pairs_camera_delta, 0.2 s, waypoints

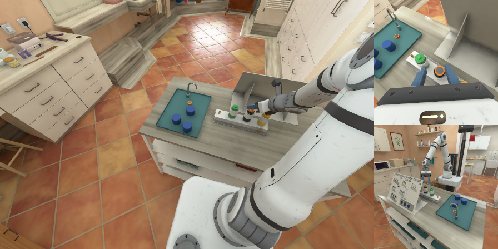R 349 -98 718, -23 -8 97, 94 -28 20, 47. Camera 1551, 0 -58 -81

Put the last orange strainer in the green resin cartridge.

position x=-42 y=-16 z=+19 rotation rx=-1.3 ry=-3.0 rz=-4.9 grip=+2
